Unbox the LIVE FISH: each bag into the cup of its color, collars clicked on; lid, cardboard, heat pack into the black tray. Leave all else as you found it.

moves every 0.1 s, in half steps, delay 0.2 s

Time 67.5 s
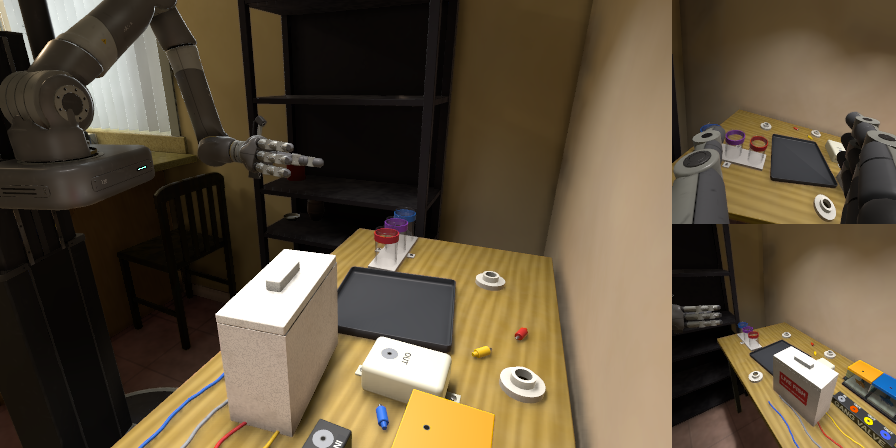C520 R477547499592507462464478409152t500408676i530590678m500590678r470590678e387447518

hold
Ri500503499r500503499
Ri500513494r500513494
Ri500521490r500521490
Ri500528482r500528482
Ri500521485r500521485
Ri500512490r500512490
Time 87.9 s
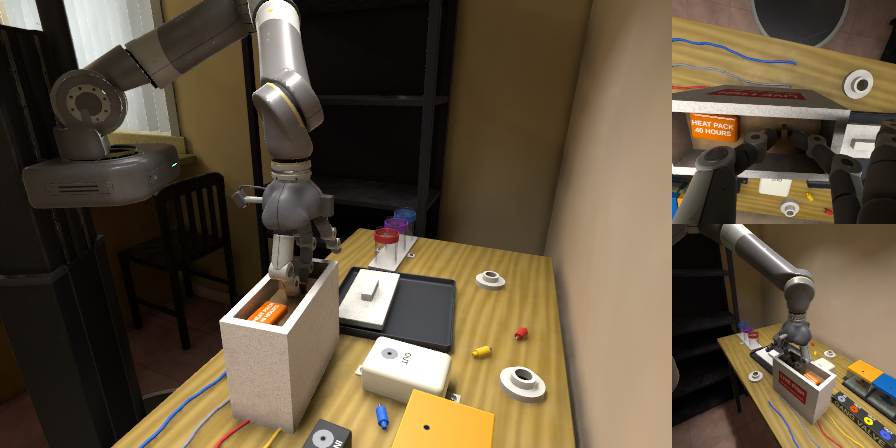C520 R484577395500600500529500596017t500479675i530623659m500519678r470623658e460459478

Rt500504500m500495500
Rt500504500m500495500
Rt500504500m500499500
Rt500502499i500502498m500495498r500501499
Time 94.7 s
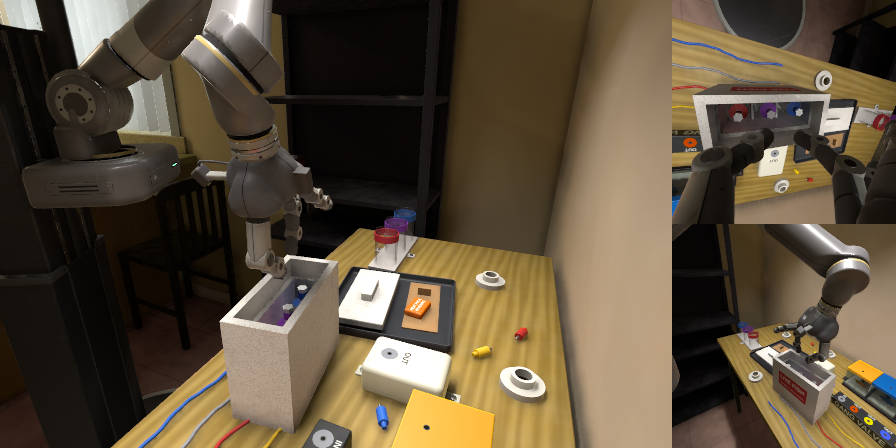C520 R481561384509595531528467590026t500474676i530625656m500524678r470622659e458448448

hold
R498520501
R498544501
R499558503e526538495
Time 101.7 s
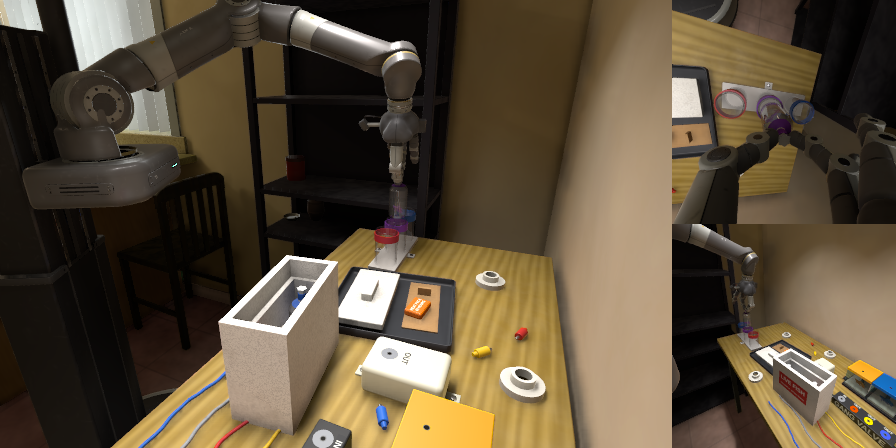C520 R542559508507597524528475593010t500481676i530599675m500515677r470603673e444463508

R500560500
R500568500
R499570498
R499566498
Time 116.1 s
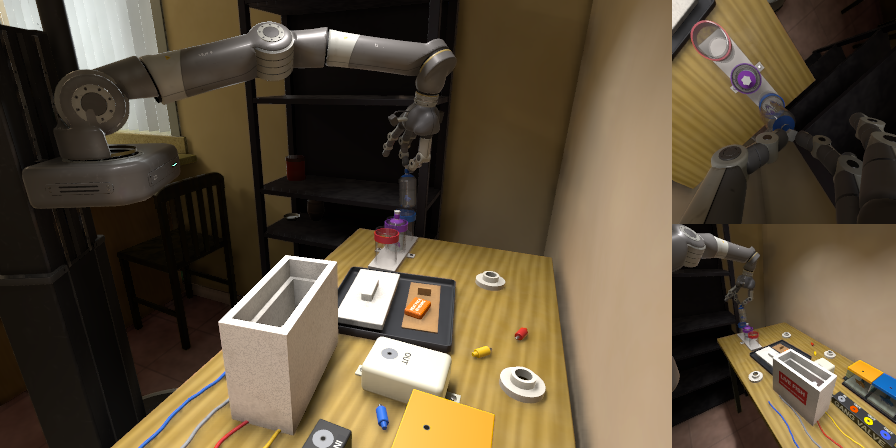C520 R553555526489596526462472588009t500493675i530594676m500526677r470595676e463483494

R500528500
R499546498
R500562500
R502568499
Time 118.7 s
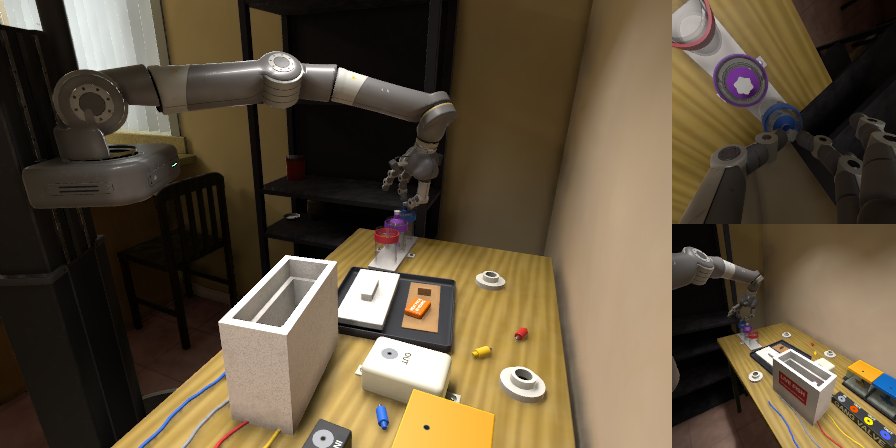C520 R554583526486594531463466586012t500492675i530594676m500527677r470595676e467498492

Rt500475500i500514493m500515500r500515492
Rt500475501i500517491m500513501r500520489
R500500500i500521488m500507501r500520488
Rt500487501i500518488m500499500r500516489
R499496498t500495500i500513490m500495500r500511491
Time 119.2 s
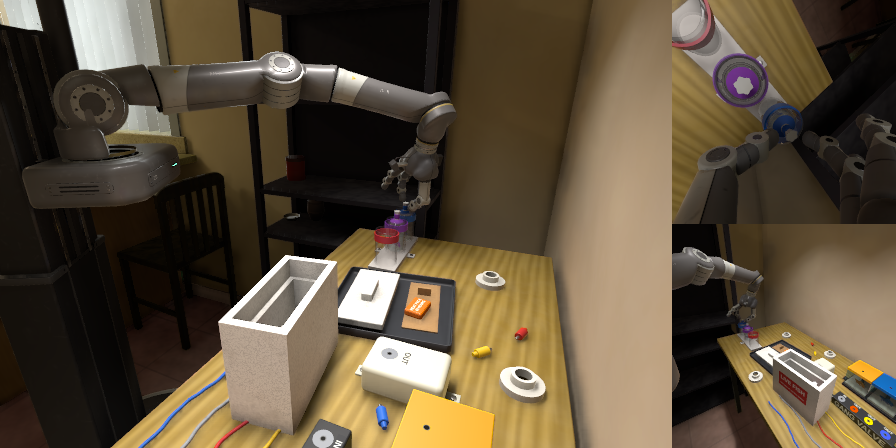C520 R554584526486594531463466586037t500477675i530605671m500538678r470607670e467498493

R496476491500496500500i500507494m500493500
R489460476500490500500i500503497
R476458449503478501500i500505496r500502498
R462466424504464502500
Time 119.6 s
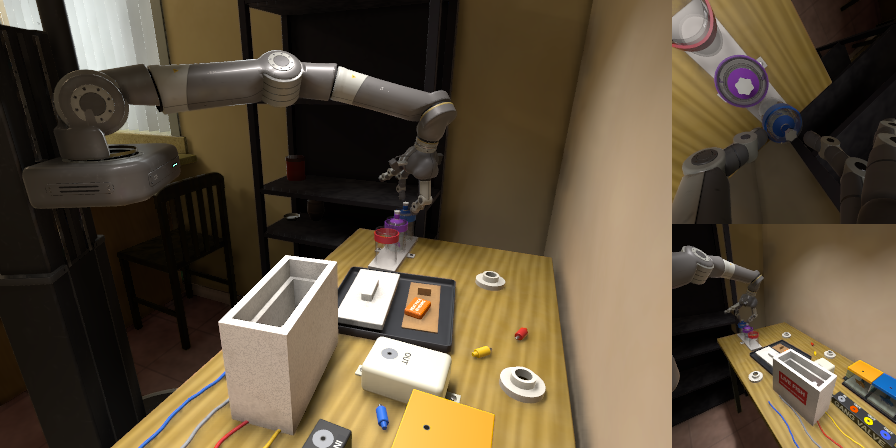C520 R553582525486594530462467586047t500465676i530621660m500536678r470623659e467496493

R453474406502456503500
R448480395503452505500i500501499
R448484391503450505500
R447486389502450506500
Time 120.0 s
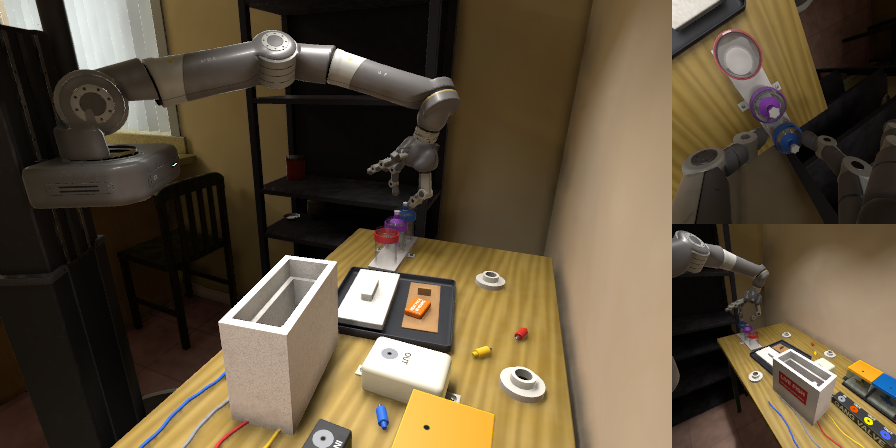C520 R546574510478593528442464574044t500465676i530625657m500533678r470624657e465486493

R445484390502448506500
R446484392502448506500
R447486389500450507500e496492501
R447486389500450507500
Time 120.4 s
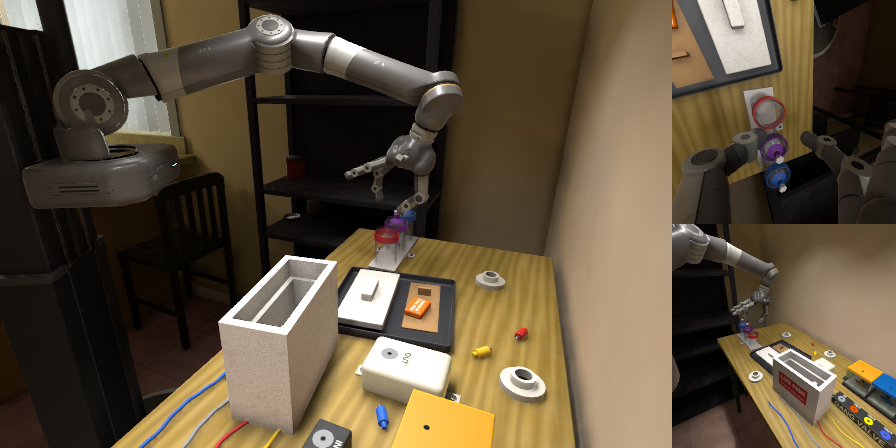C520 R534570486466592520420461546044t500465676i530625657m500533678r470624657e464479490

R446486392499450506500
R446484392497450507500
R444484393497448507500
R446484392497448507500
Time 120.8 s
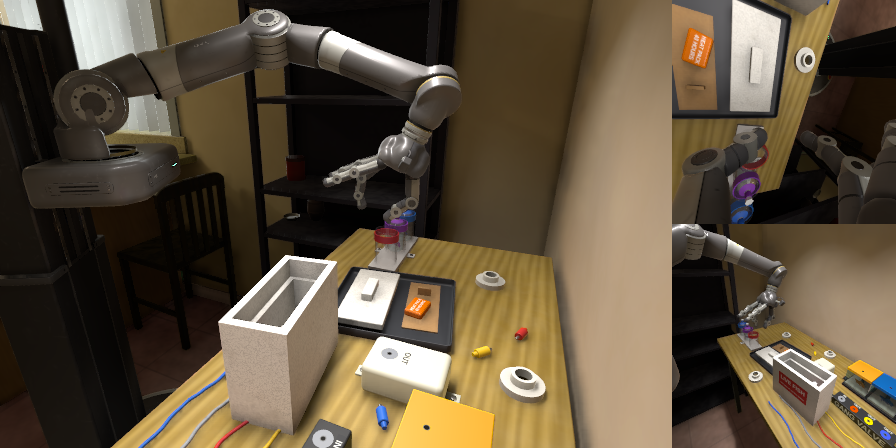C520 R522567462458590507410457513044t500465676i530625657m500533678r470624657e463476491

R446484392497450507500e488514529
R446484392494450506500
R444486393494448506500
R444484393494448506500
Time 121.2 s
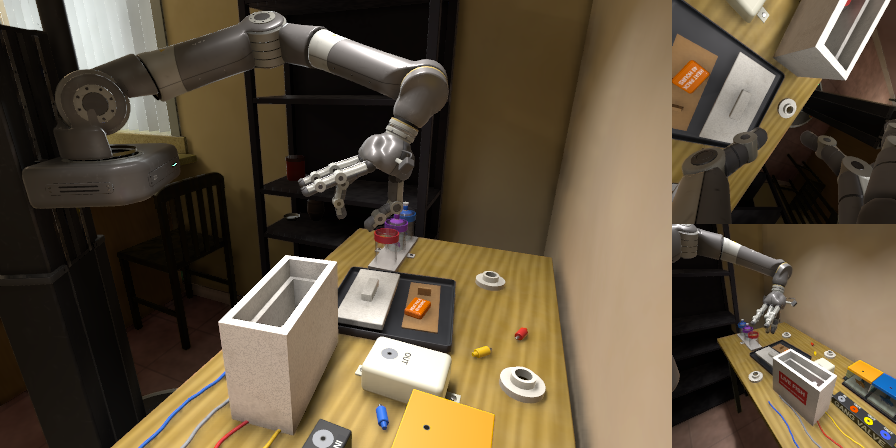C520 R510564438455589490414454478044t500465676i530625657m500533678r470624657e460477495

R443484391493450504500
R443484391493450504500e488524529
R443484391493448504500e490524525
R444484393492448503500e491516520
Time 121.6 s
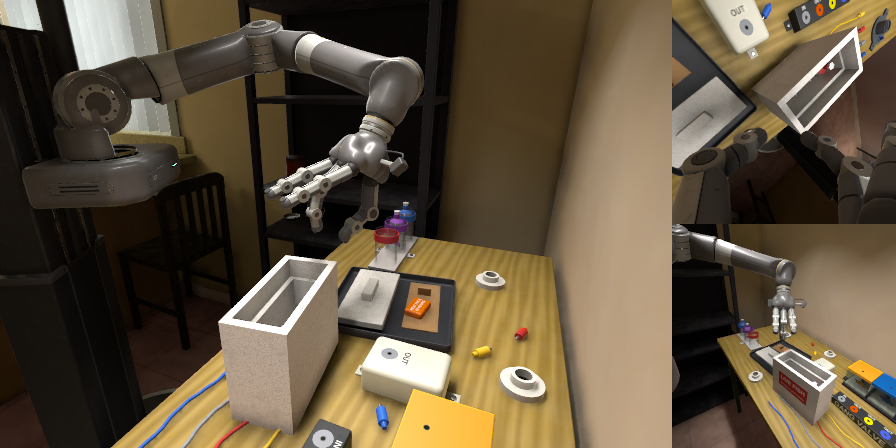C520 R499561417458587474427451452044t500465676i530625657m500533678r470624657e457480502

R446486395492450503500e495508510
R449488400492454503500e499504503
R455496412491460501500
R463506429493466500500
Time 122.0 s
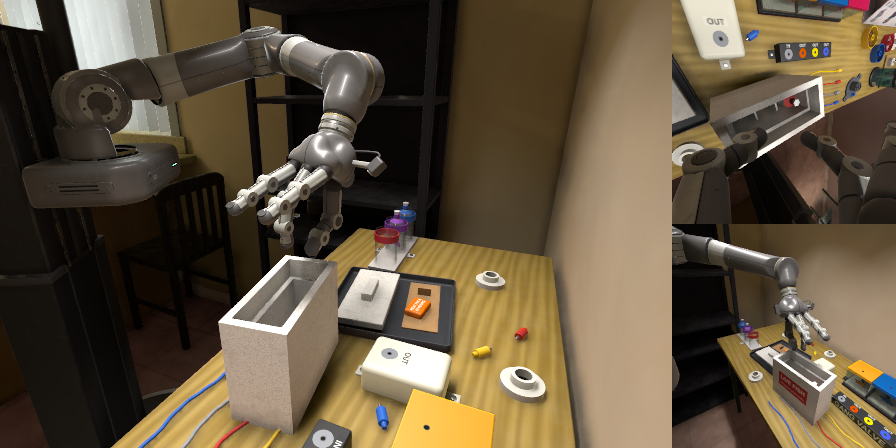C520 R486557390471585456455447428044t500465676i530625657m500533678r470624657e456482505

R477518453496478501500
R488526474496488501500
R497520488
hold
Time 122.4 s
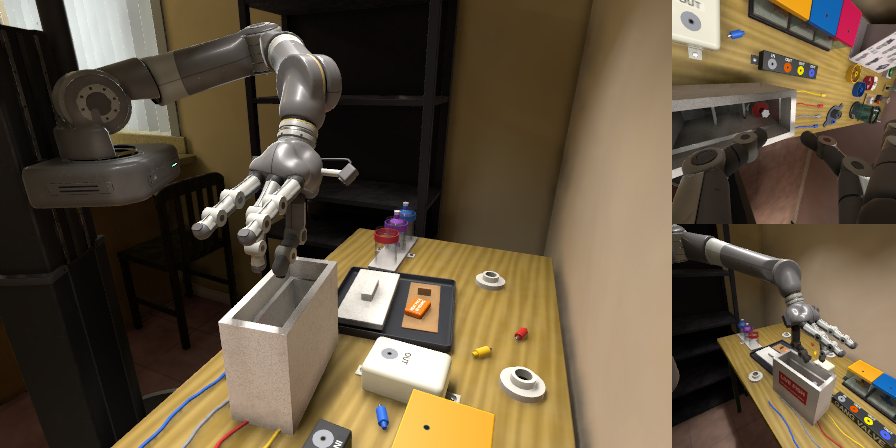C520 R478559375482584448474445421044t500465676i530625657m500533678r470624657e458480502

hold
R500504500
R501524502
R501548502
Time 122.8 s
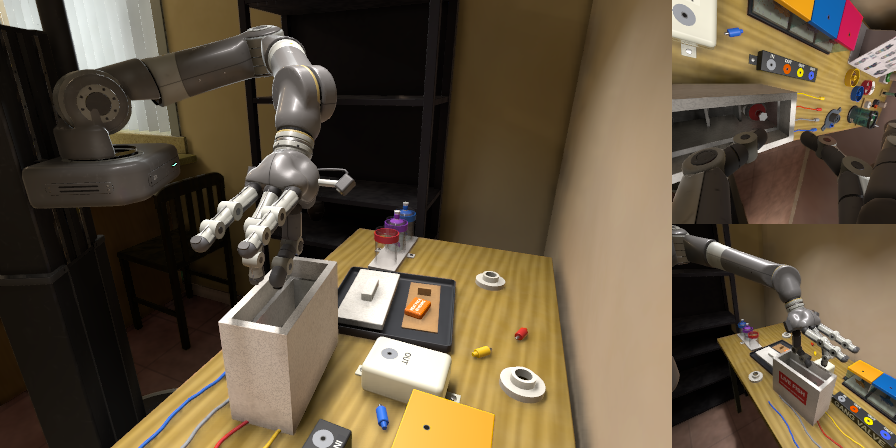C520 R477561373483583446476444421044t500465676i530625657m500533678r470624657e458482502

R500564500500498500500
R500568500
R501568502e511532495
R500564500e512532492
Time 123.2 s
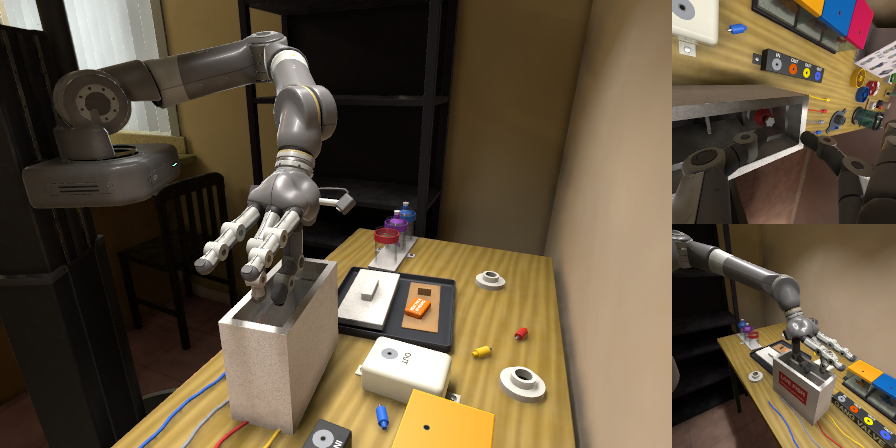C520 R477570373483583446476444421044t500465676i530625657m500533678r470624657e460486501

R500552500e508524495
R500536500e507518493
R500518500e503510498
Re500500500
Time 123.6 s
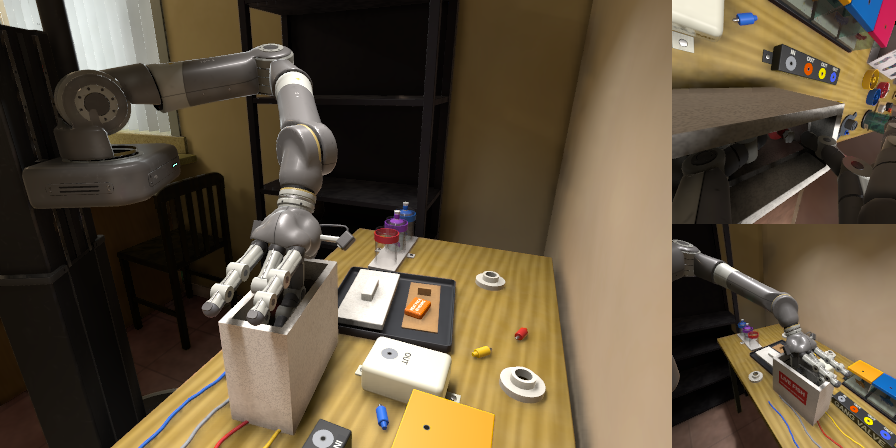C520 R477583373484582446477443421044t500465676i530625657m500533678r470624657e462493500

R500500500502500499500
hold
R498498501502500499500t500504500m500495500
R499496503509500496500
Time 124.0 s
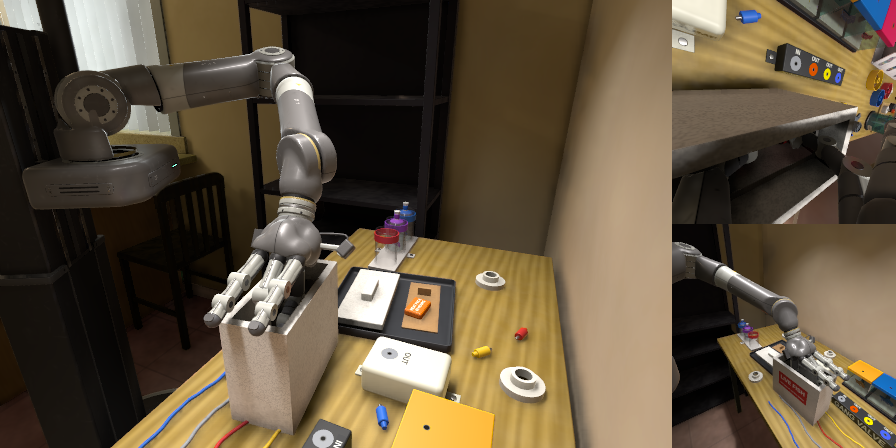C520 R477587373484583446476444421044t500465676i530625657m500533678r470624657e463493499

R501492502520500494500t500505500m500495500
R499490498522500493500t500504500m500495500e512448456
R499492498518500495500t500504500m500499500e510460460
R500494500512500497500t500504500
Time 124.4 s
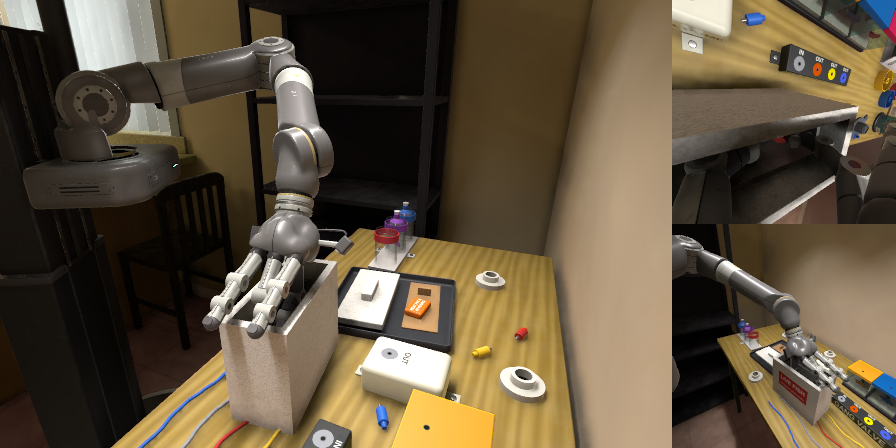C520 R478586374486587453475451417037t500469676i530625657m500529678r470624657e464487495

R501496497508500497500t500504500
R499498496506500498500t500504500
R499498498506500498500t500504500
Rt500504501
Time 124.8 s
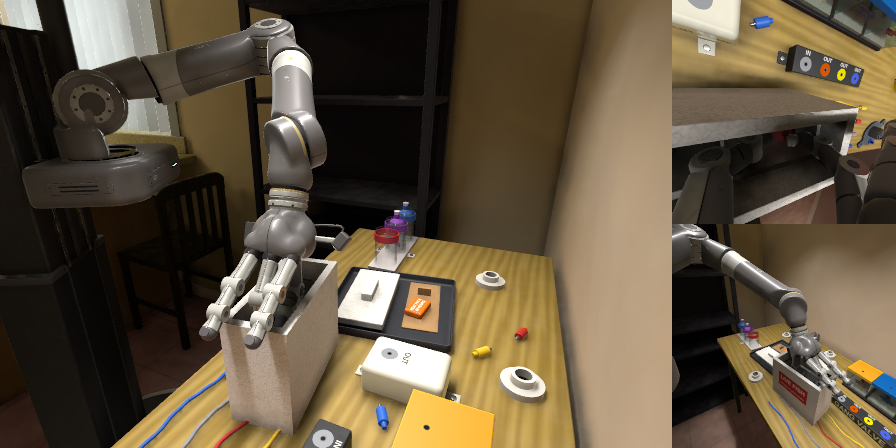C520 R477585374489592461474460412032t500472676i530625657m500528678r470624657e465480488

Rt500504501
R500500500t500504500
Rt500506500
Rt500506500
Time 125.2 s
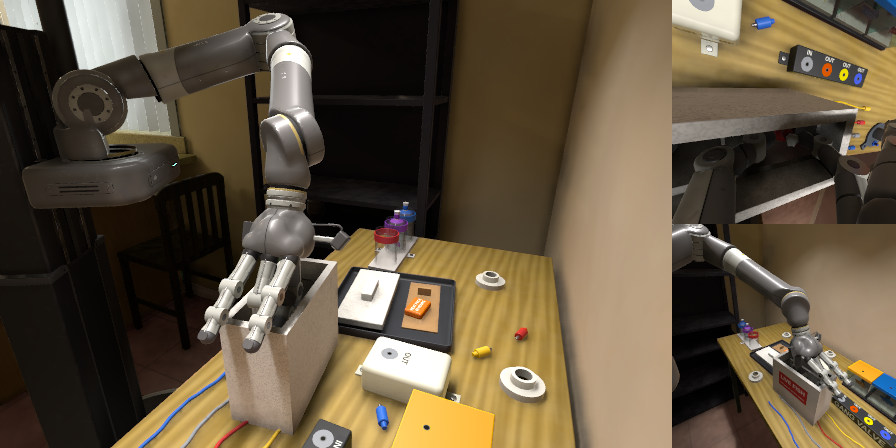C520 R477584374490593464473463411027t500477676i530625657m500528678r470624657e466478486

Rt500505500
Rt500505500
R500502500t500506500
hold
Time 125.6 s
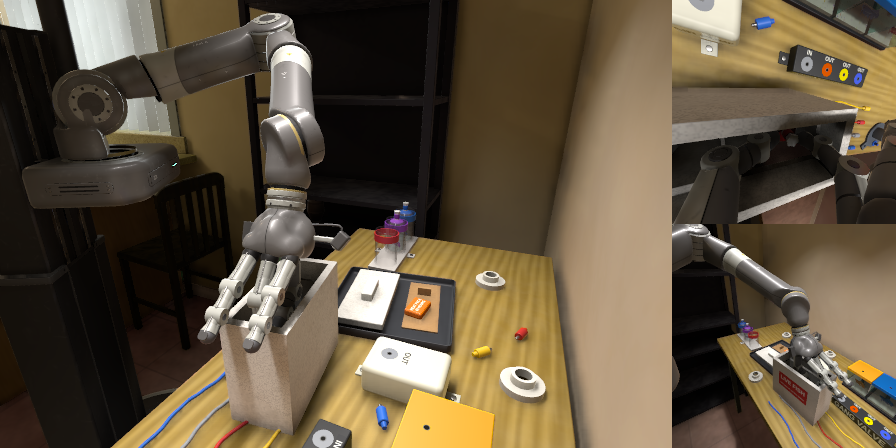C520 R477584374490593464473463411021t500483676i530625657m500528678r470624657e466479486

Rt500505500
Rt500502499i500499501m500495499r500499501
Rt500504498i500496504m500490498r500495504
Rt500507496i500493506m500485495r500493506
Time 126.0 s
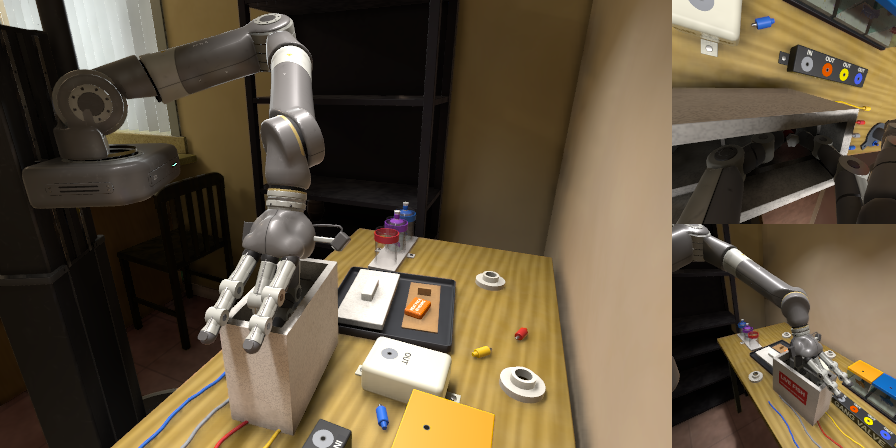C520 R477585374490593464473463411016t500489676i530625657m500528678r470624657e466479486

Rt500508496i500492506r500492506
Rt500508496i500490508m500487496r500492506
Ri500493505m500488497r500492506
Ri500496503r500492505
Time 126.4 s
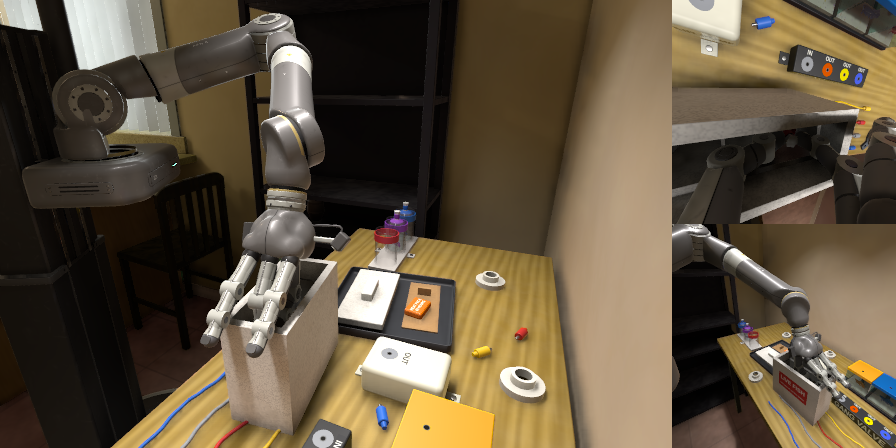C520 R477585374490593464473463411011t500489675i530615665m500524677r470617663e466479486

Rt500508497r500492505
Rr500492505
R500496500i500500499r500492505
R499476498504500499500i500499500r500492505
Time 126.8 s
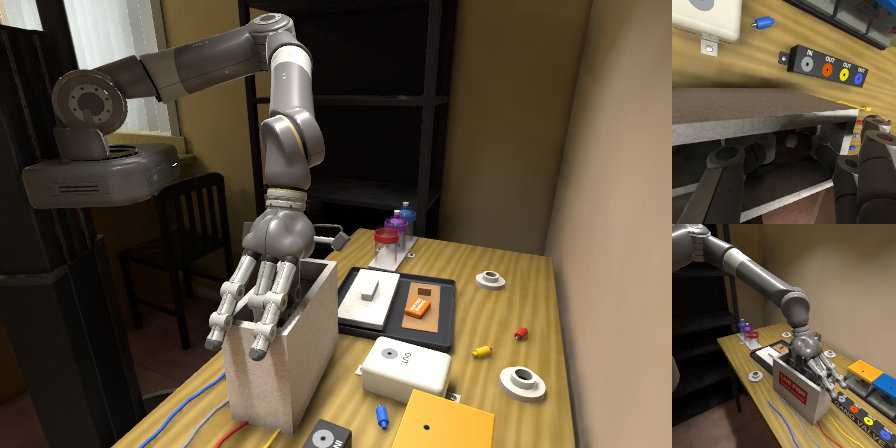C520 R477585374490593464473463411011t500489675i530608670m500524678r470608669e466479486

R498454497509500496500r500491504
R498430494516500495500i500494503r500493503
R498410494517500496500i500493504r500495502
R499390496514500496500e471428478
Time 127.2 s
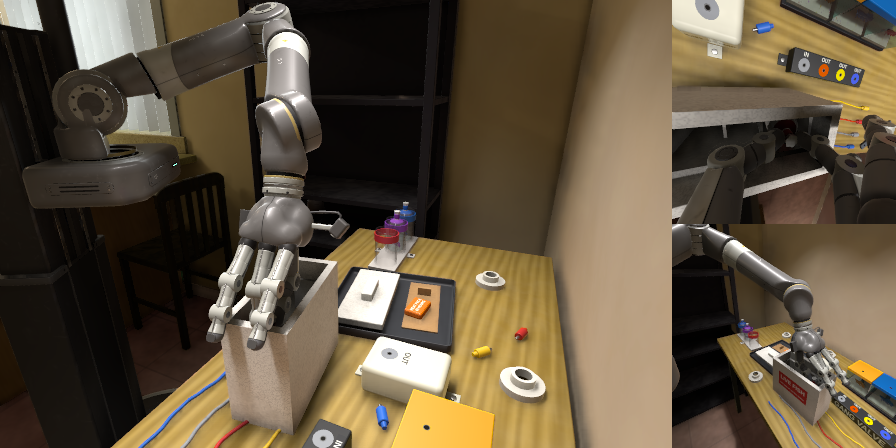C520 R477578373491595469473468409011t500489676i530607670m500524678r470598675e465474484

R500380500512500497500i500494503e465432487
R501376509e459438503
R507382522503500501500e455450520
R524400551i500497501e454464539
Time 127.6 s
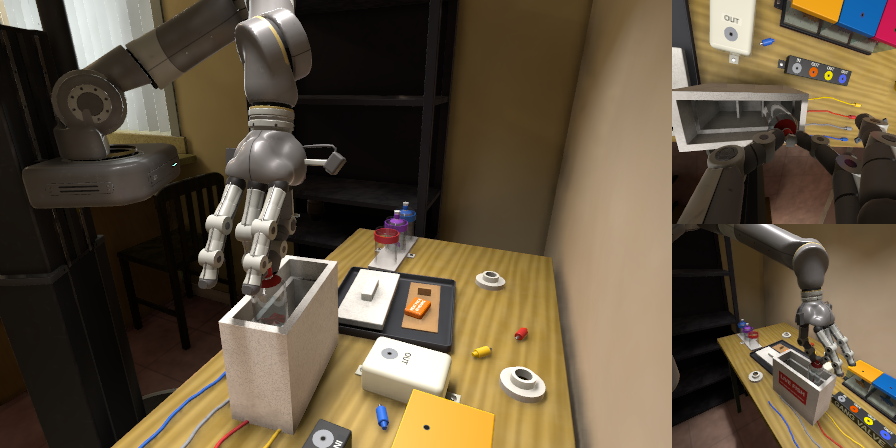C520 R477553373494597478472478407011t500489676i530599674m500524678r470595676e459458479

R537428579e455480556
R550466599e461496564
R555500610e466510565
R556516612e471518562
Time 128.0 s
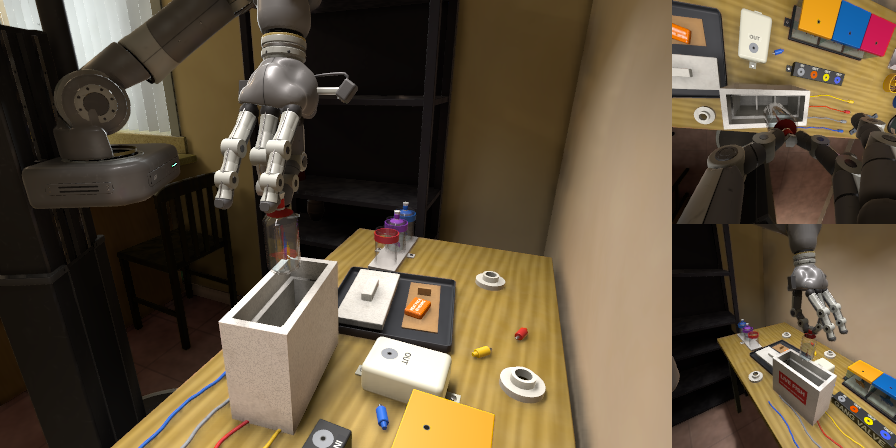C520 R483534386495598479472478407011t500489676i530596676m500523678r470595676e448449488

R554520613e472518556
R553520611e474516548
R552520609e477516541
R554520608e478518536
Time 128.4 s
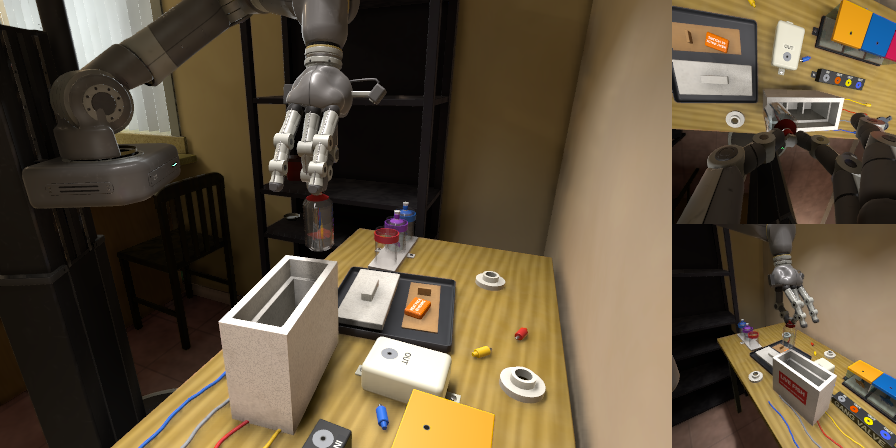C520 R495537411494597478472478407011t500489676i530595676m500523678r470595676e441452502

R554520608e482518531
R554520608e487518528
R552518609e489518524
R552520609e494520520
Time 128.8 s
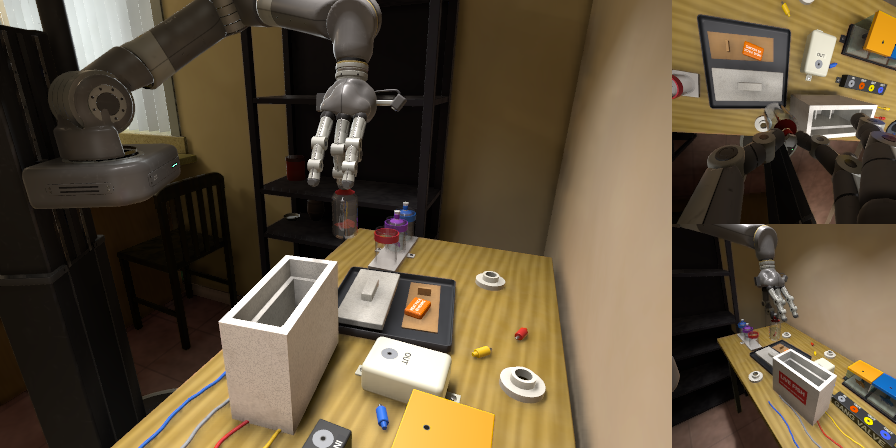C520 R507542435494597478472477407011t500489676i530595676m500523678r470595676e436457511

R554520608e499522517
R554520608e503522512
R553520606e508524509
R551518603e513526506
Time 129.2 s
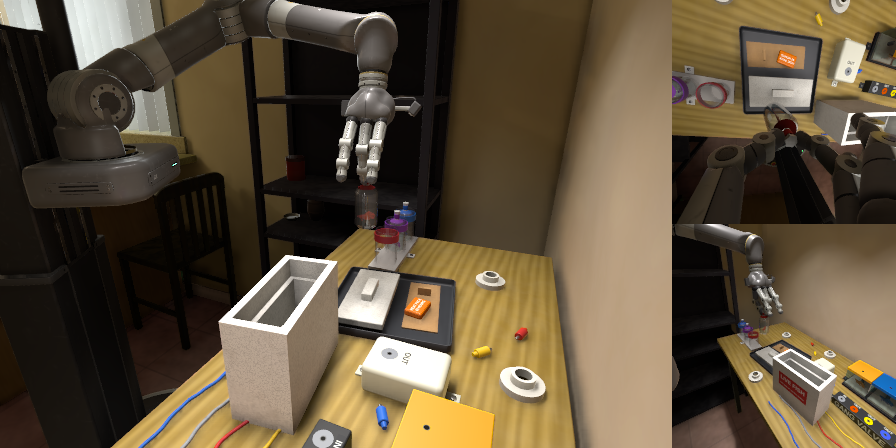C520 R519546459494597478472477407011t500489676i530595676m500523678r470595676e435462516

R547520598
R541520585
R534520566
R525524546
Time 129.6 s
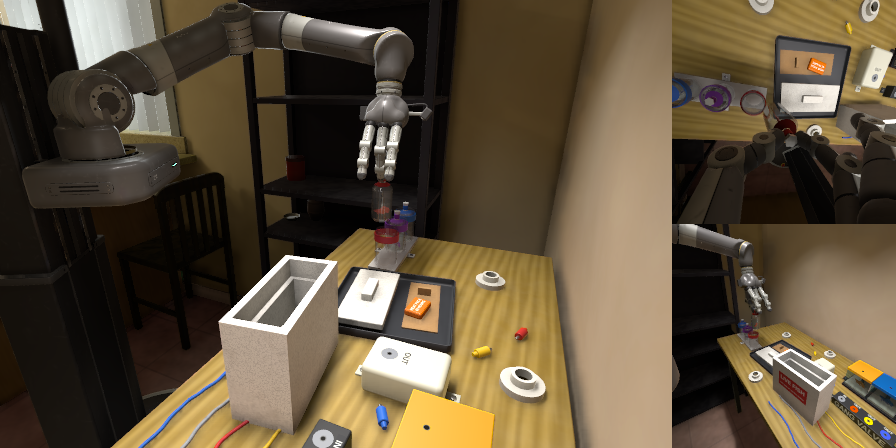C520 R529551482494597478472477407011t500489676i530595676m500523678r470595676e438468517

R514524529
R506514513
hold
hold
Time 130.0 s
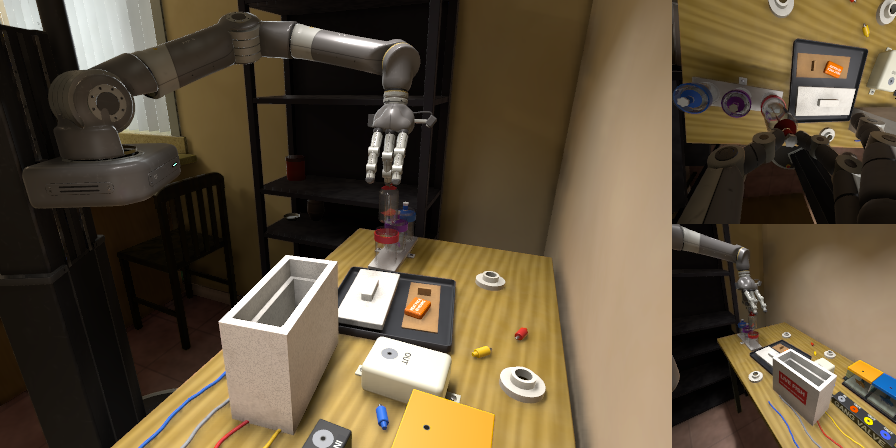C520 R534556491494597478472478407011t500489676i530595676m500523678r470595676e441473517

R501498497502500499500
R500500500
R500504500498500501500
R498510501496500501500
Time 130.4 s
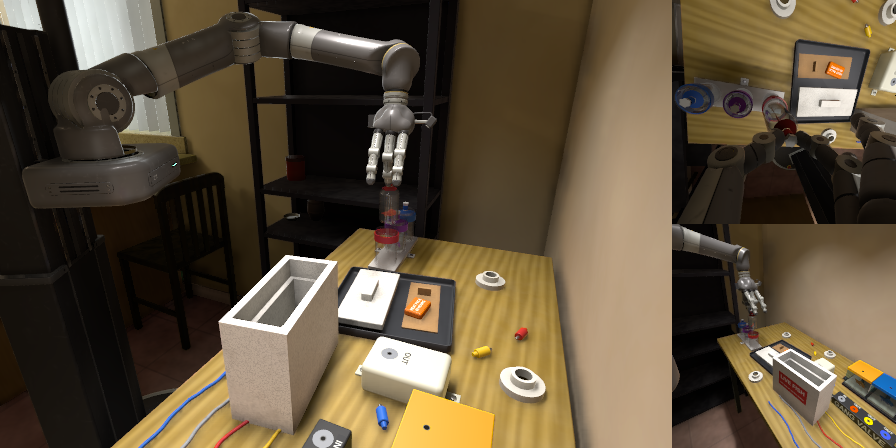C520 R534556491494598479472479406011t500489676i530595676m500523678r470595676e441473517

R499516498494500502500
R497518499492500503500
R499526498
R500540500
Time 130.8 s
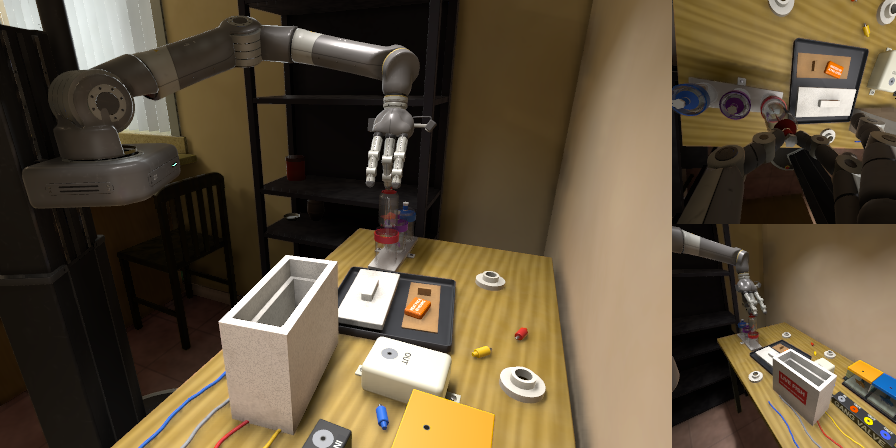C520 R534559491493597476472475407011t500489676i530595676m500523678r470595676e441475518

R500554500
R500566500
R500572500
R500568500
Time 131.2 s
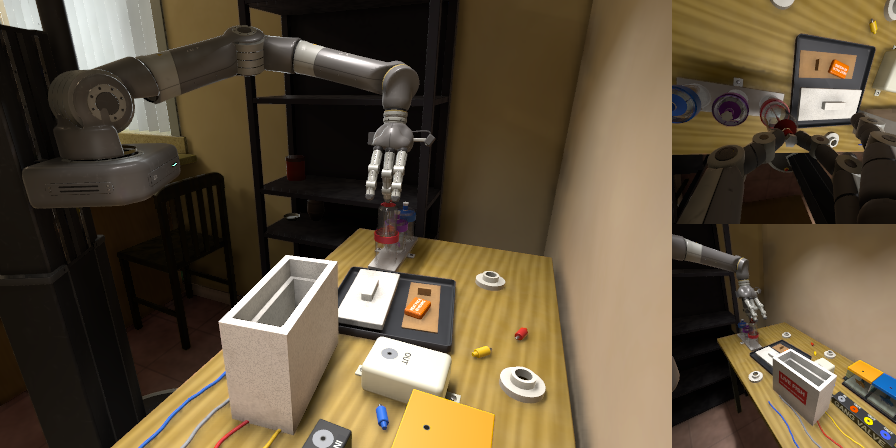C520 R534569491493596474472473408011t500489676i530595676m500523678r470595676e443480519

R500558500
R498546501e502530506
R500528500e499522506
hold
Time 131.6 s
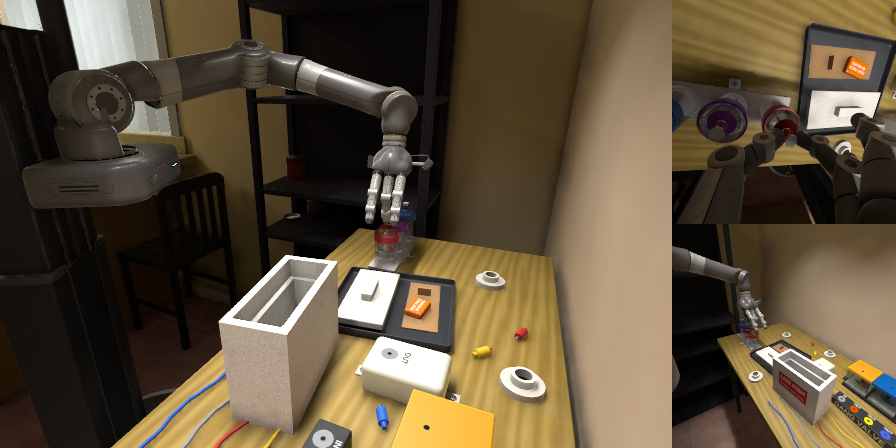C520 R534583491492596475472473408011t500489676i530595676m500523678r470595676e445488520

hold
hold
Ri500499500m500490497
Rt500504498m500495499
R500494500t500499500i500501500m500500501
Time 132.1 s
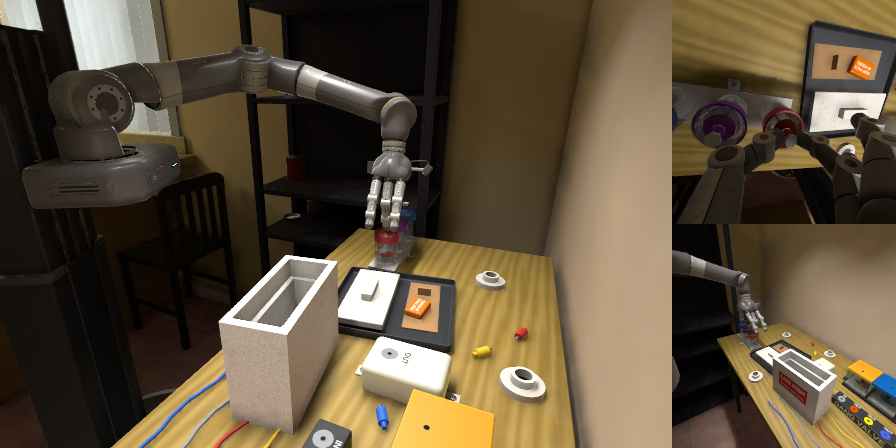C520 R534585491493596475472474408011t500489676i530595676m500523678r470595676e445491520

R499472498t500498500i500501500m500502500
R494450494499502498500t500497500m500503500
R473440477501504490500t500496499m500504499
R452442460500508481500t500486500i500509495m500508500r500510495
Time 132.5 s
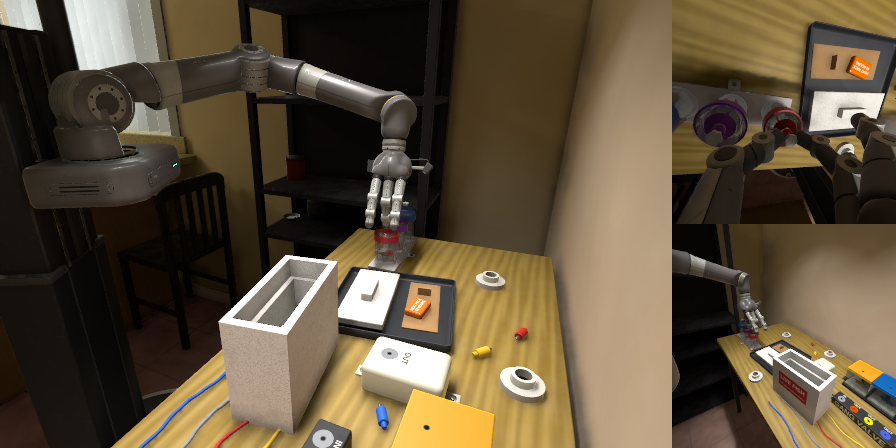C520 R534583491493596475472474408014t500487676i530596676m500525678r470595676e444489520

R436468446498512475500t500476498i500517491m500516500r500517491
R426498434497514473500t500475496i500520488m500520500r500517491
R424522435496512472500t500480498i500516489m500514500r500516489e413506550
R422532432494512468500t500490500i500512491m500506500r500514489e410518549
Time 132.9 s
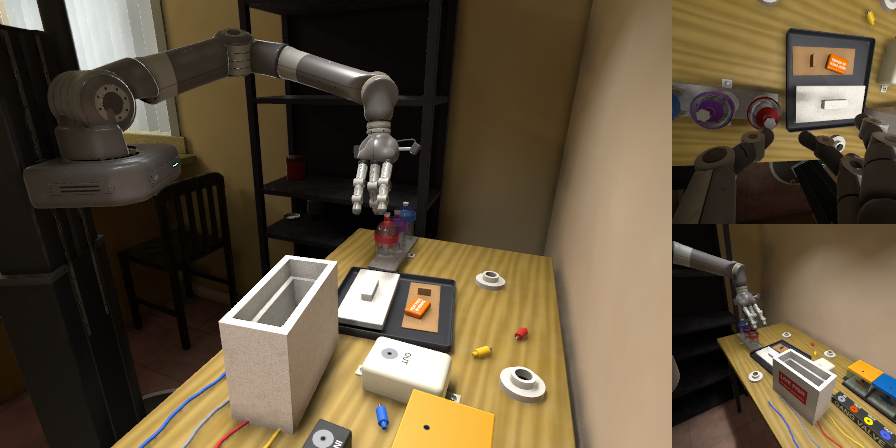C520 R525573484504597475464478409037t500473677i530603672m500533678r470603672e431480528

R415536429494514466500t500498501i500509492m500498500r500511491e412526545
R409538423491514465500t500501501i500506495r500508494
R410542420489514464500i500502498m500497500
R418538429488512467500
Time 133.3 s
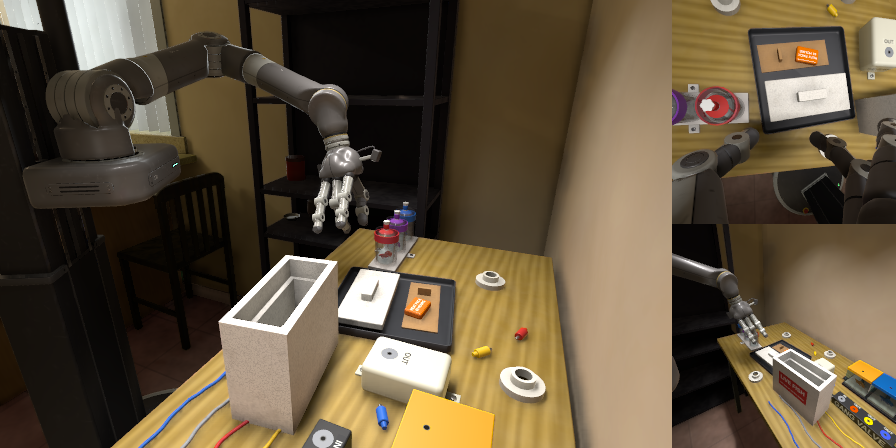C520 R508579469524593472451487414067t500454675i530622659m500545678r470621660e412482537

R426532438489510472500i500505496
R435534444491510475500e447560521
R440538448490508478500
R449540455491506482500i500501499
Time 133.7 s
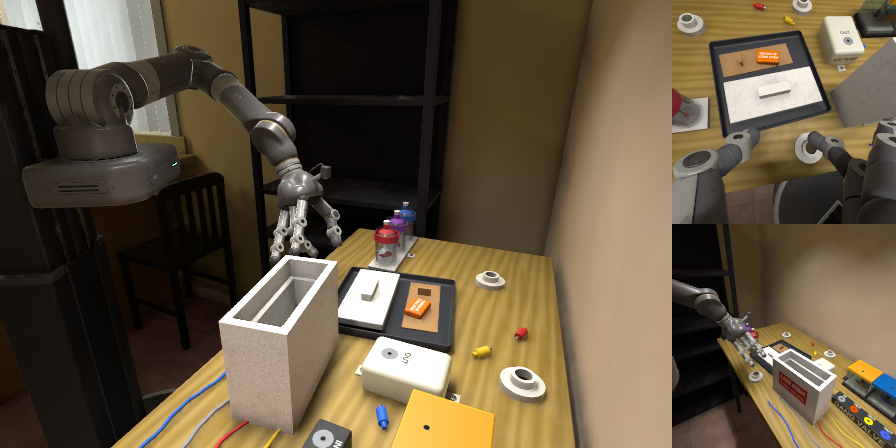C520 R491587453543582462441494419064t500455676i530621660m500543678r470625657e397491543

R466540470494504487500
R483534485498504494500
R494520494499502498500
hold
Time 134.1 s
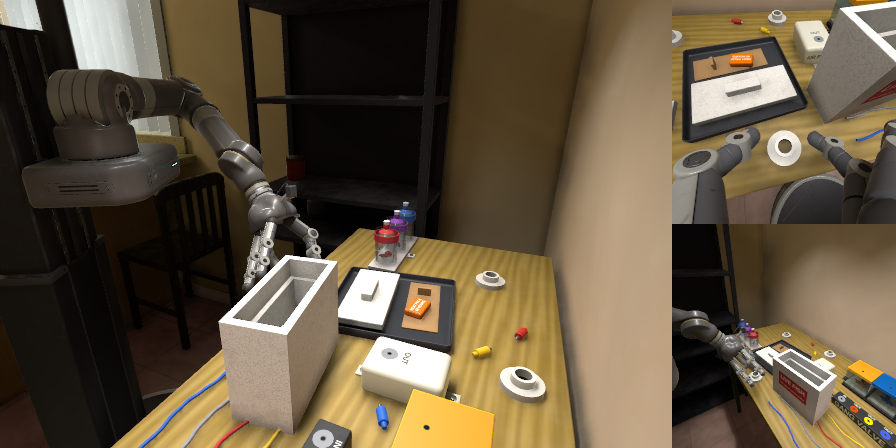C520 R480595443553572455437498422064t500455676i530625657m500543678r470625657e385511546

hold
hold
R501516502t500505500m500495500
R501534502
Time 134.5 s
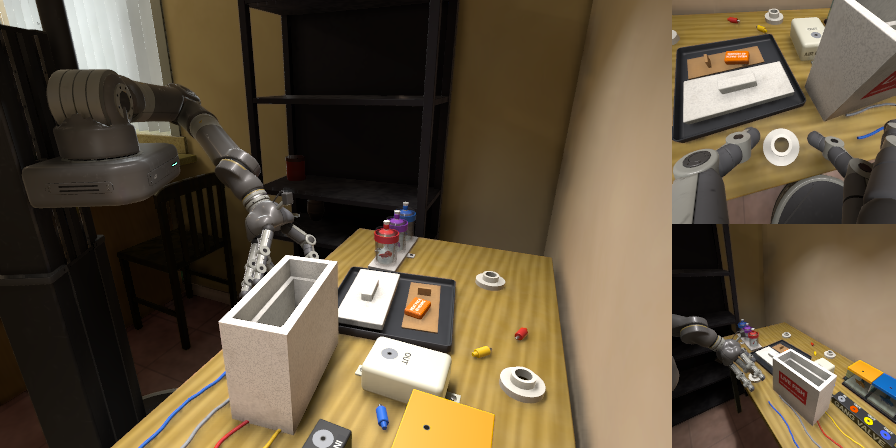C520 R479597442553572454436498423064t500455676i530625657m500543678r470625657e384514546

R500544500t500505500m500495500
R500544500t500505500m500495500
R498538501t500505500m500495500
R498528501t500505500m500495500
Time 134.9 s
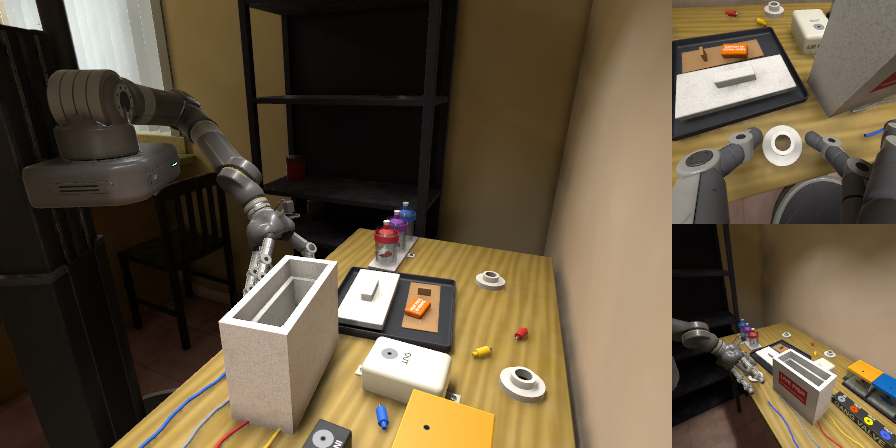C520 R479603443553572454436498423056t500459676i530625657m500538678r470625657e384519545

R500514500501500502500t500505500m500495500
Rt500505500m500495500
Rt500505500m500499500
Rt500505500m500501500
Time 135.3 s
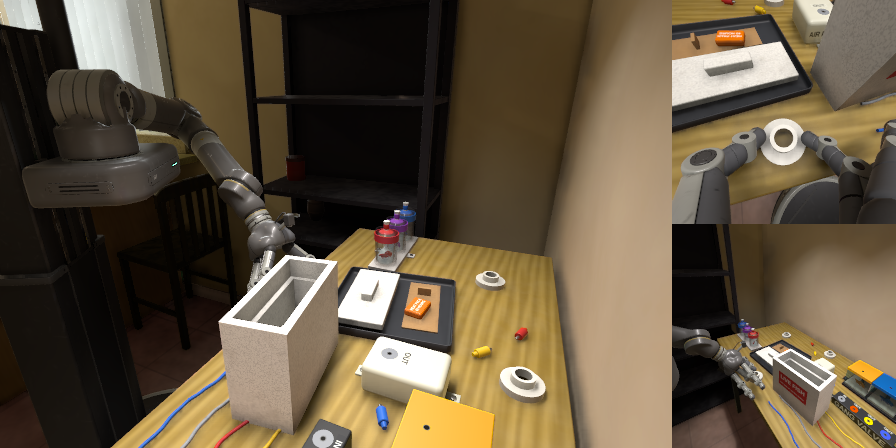C520 R479610443553572454436498423045t500464676i530625657m500533678r470625657e384524545

Rt500501499m500497499
Rt500503499i500497502m500491498r500498501
Rt500506498i500493506m500486497r500494505
Rt500508498i500493506m500485496r500492507
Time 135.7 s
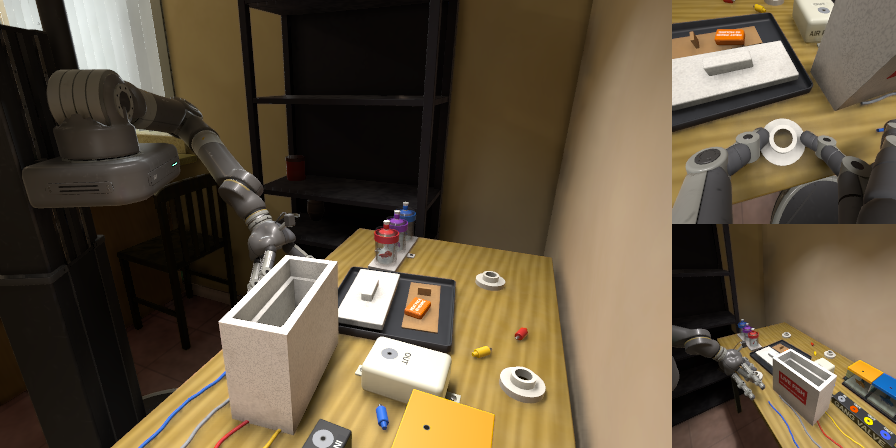C520 R479610443552572455436498423041t500468676i530625657m500533678r470625657e384524545

R500496500i500492506r500492506
R502476503i500492506r500492506
R507452507500498500500i500492506r500492506
R525432520500492500500i500492505r500492505
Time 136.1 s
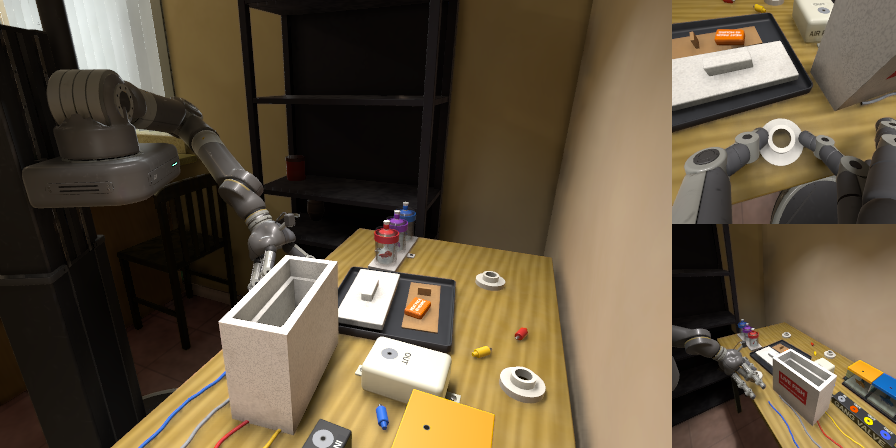C520 R479609443552572455436498423039t500468676i530617663m500530678r470618663e384523545

R544424538500486500500i500492505r500492505
R564428554500482500500i500492505r500493504
R577436567499478498500i500492505r500492504
R586442573499474498500i500492504r500493504
